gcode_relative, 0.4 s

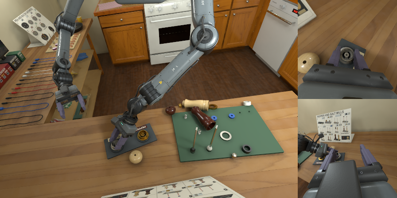R 580 -171 186, 70 69 -18, 70 -71 0, 78. L 611 7 40, 57 -42 -70, -59 -81 1, 42. Base. Camera 898 328 686, -64 -28 -71, -29 95 -11

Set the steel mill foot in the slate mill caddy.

T2 G91 G1 X0.4 Y-0.1 Z-2.1 A0.0 B0.0 C0.0 S56.7
